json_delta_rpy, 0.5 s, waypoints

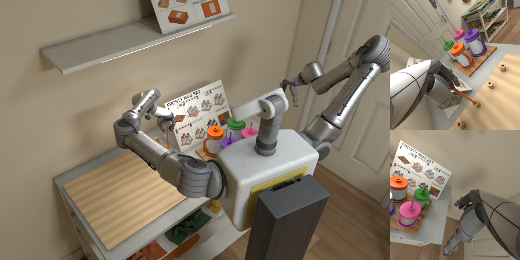R 489 -465 386, 0 0 -100, 100 0 0, 104, tips 9 -10 133, 25 112 135, 7 113 135, -11 113 131. L 732 98 193, 0 -3 -100, 8 100 -3, 22, tips 15 -31 134, 26 -70 135, 7 -70 135, -11 -44 71. Base. Camera -547 536 1320, 69 -33 -64, -42 -91 1

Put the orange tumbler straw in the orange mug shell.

{"right": {"position": {"x": -0.1, "y": 0.1, "z": 0.1}}, "left": {"position": {"x": -0.1, "y": -0.1, "z": 0.3}, "grip": 0.07, "thumb": {"thumb_x": 1.1, "thumb_y": -6.5, "thumb_z": 0.0}, "index": {"index_x": 0.0, "index_y": 8.5, "index_z": 0.1}, "middle": {"middle_x": 0.0, "middle_y": 10.0, "middle_z": 0.1}, "ring": {"ring_x": 0.0, "ring_y": 0.2, "ring_z": -0.2}}}
